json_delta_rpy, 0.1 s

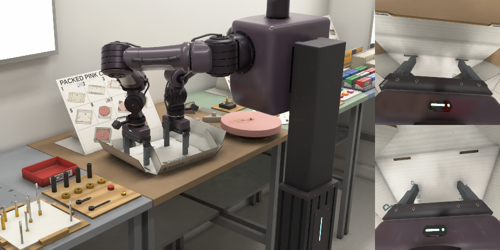R 465 47 15, 0 0 -100, -100 3 0, 100. L 471 230 24, 0 0 -100, 100 -3 0, 110. Base. Camera -1012 1343 802, 69 -64 -33, -67 -74 1

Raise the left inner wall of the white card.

{"right": {"position": {"x": 0.1, "y": -0.1, "z": 2.2}}, "left": {"position": {"x": -0.7, "y": 0.3, "z": -6.5}}}
